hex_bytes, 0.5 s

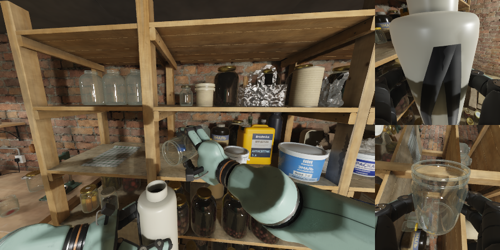R -10 154 414, -54 -1 84, -2 -100 -2, 78, tips 0 -50 176, 15 49 178, -15 52 177. L -87 363 317, 88 24 42, 43 0 -90, 100, tips 0 63 177, 15 -60 178, -15 -59 178. Camera 392, 0 18 98, 100 0 0

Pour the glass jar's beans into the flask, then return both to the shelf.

65D6D78E594A7F8C36968800800800800800800800800800800800800800800800709800800800800800800800800800
